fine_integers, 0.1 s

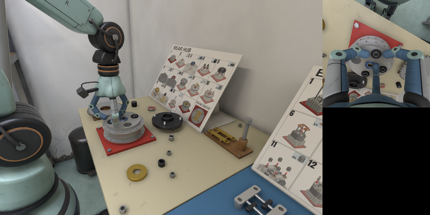R 196 34 71, -5 -1 -100, 13 99 -2, 33, tips 0 -24 133, 21 13 133, -21 12 132. Base. Camera 66 -462 345, 49 76 -42, 84 -54 1
19602,3442,7070,-2068,-30853,192,3273,0,-2443,13268,2103,1272,13284,-2106,1169,13226,0,0,0

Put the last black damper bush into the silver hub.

20723,4811,8470,-2062,-30854,190,3652,0,-2608,13255,2283,1362,13286,-2261,1336,13312,-5,-1,0
